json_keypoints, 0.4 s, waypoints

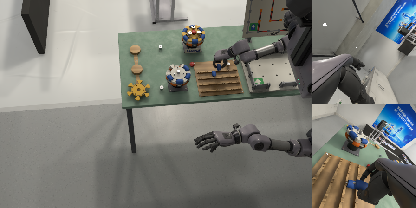R 274 -395 894, -4 1 -100, 94 -34 -4, 11, tips 14 27 124, 22 63 125, 5 43 65, -12 41 58, -27 39 53. L 484 216 1095, 72 25 -65, -69 13 -71, 96, tips 15 12 123, 26 -105 124, 5 -106 125, -16 -106 122, -40 -102 103. Base. Camera 781 836 2556, -5 -51 -86, -100 8 1
{"right": {"points": [278.9, -395.7, 1013.5, 259.4, -389.8, 894.2, 288.6, -400.3, 892.9], "thumb": [13.9, 27.4, 123.7], "index": [21.9, 63.4, 125.3], "middle": [5.0, 43.4, 65.2], "ring": [-11.5, 40.7, 58.1], "little": [-27.4, 38.6, 52.6]}, "left": {"points": [397.6, 185.7, 1173.1, 443.6, 223.1, 1053.8, 523.7, 208.5, 1136.5], "thumb": [15.0, 12.0, 123.1], "index": [25.9, -105.4, 124.4], "middle": [5.0, -106.2, 125.3], "ring": [-16.1, -106.3, 121.7], "little": [-39.7, -102.0, 103.2]}, "base": [0.0, 0.0, 0.000]}

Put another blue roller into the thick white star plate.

{"right": {"points": [342.5, -403.6, 1036.9, 320.7, -391.2, 919.2, 336.5, -403.2, 916.7], "thumb": [15.8, 38.5, 121.0], "index": [21.0, 52.6, 122.0], "middle": [5.0, 44.4, 62.8], "ring": [-11.5, 41.5, 56.5], "little": [-27.4, 39.7, 51.3]}, "left": {"points": [398.1, 186.1, 1173.4, 444.2, 223.6, 1054.1, 524.2, 208.9, 1136.8]}, "base": [0.1, 0.0, 0.000]}
